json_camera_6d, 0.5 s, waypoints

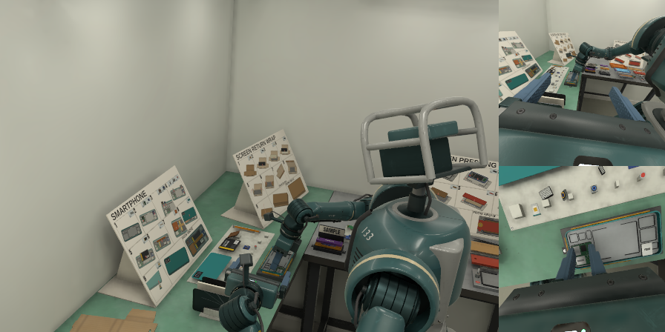R 83 311 1680, -33 84 43, 32 -33 89, 25. L 32 248 1251, 26 -24 93, 95 24 -20, 110. Base. Camera 936, 6 -93 -36
{"right": {"position": [0.083, 0.311, 1.680], "rotation": [-0.888, -0.433, 0.157, 0.318, -0.330, 0.889], "gripper": 0.025}, "left": {"position": [0.032, 0.248, 1.251], "rotation": [0.178, -0.940, -0.292, 0.948, 0.244, -0.205], "gripper": 0.110}, "base": [0.000, 0.000, 0.000]}

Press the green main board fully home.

{"right": {"position": [0.082, 0.317, 1.682], "rotation": [-0.887, -0.434, 0.157, 0.318, -0.330, 0.889], "gripper": 0.015}, "left": {"position": [0.032, 0.248, 1.250], "rotation": [0.179, -0.939, -0.293, 0.948, 0.244, -0.204], "gripper": 0.110}, "base": [0.000, 0.000, 0.000]}
